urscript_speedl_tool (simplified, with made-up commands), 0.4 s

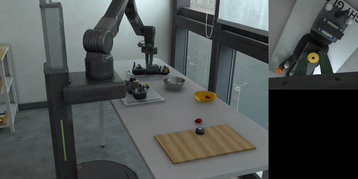R 102 550 1978, -1 100 0, -70 0 71, 24. Base. Camera 637, 0 35 94, 100 0 0

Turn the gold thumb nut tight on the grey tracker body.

speedl(in_tool([0.000, 0.000, 0.000, 0.01, -0.01, 2.18]), a=5)
rq_move(255)
set_base([0.000, 0.000, 0.000])
